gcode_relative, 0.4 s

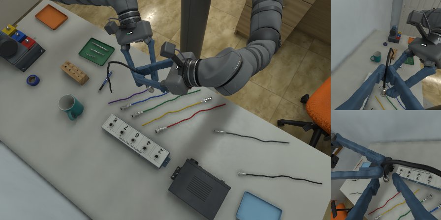R 592 -97 350, 74 35 -58, 19 -93 -33, 34. L 605 -106 402, -13 -86 -49, -98 20 -9, 4. Camera 869 40 897, -32 -11 -94, -18 98 -5

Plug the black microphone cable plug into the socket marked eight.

T1 G91 G1 X6.0 Y2.3 Z-3.3 A0.5 B-0.2 C-0.4 S28.0
T2 G91 G1 X0.0 Y0.0 Z0.0 A0.0 B0.0 C0.0 S0.0
